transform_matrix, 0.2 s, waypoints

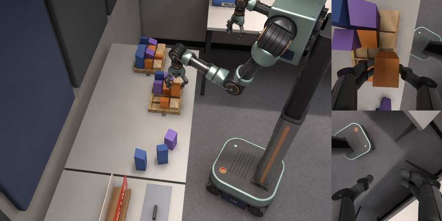R 382 -347 167, 0 0 -100, 92 -39 0, 59, tips 0 -39 145, 12 37 147, -12 38 147. L 496 199 136, 1 1 -100, -92 -39 -1, 42, tips 0 29 145, 12 -30 146, -12 -30 146. Base. Camera -57 1262 1365, 32 -55 -77, -87 -50 0
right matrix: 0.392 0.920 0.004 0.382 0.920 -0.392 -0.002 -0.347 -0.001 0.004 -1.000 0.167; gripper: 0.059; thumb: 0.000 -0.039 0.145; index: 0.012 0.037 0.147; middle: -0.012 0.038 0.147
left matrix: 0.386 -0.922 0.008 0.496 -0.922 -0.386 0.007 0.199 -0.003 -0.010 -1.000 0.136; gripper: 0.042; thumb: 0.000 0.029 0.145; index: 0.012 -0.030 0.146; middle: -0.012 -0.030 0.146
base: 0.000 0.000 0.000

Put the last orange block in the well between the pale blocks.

right matrix: 0.392 0.920 -0.003 0.382 0.920 -0.392 -0.001 -0.347 -0.002 -0.003 -1.000 0.166; gripper: 0.060; index: 0.012 0.038 0.147
left matrix: 0.387 -0.922 -0.001 0.496 -0.922 -0.387 -0.001 0.200 0.000 0.001 -1.000 0.093; gripper: 0.027; thumb: 0.000 0.004 0.136; index: 0.012 -0.009 0.140; middle: -0.012 -0.009 0.140
base: 0.001 0.000 0.000
